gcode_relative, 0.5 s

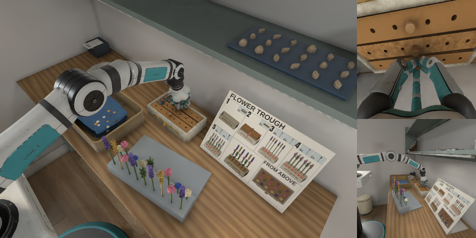R 838 111 86, 24 -1 -97, 84 51 20, 11, tips 0 -7 146, 10 -3 146, 11 13 146, -10 13 146, -9 -1 147. Base. Camera 294 -403 847, 47 46 -76, 72 -70 2

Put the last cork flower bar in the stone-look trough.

G91 G1 X0.5 Y0.2 Z-0.6 A0.0 B0.0 C0.0 S0.0
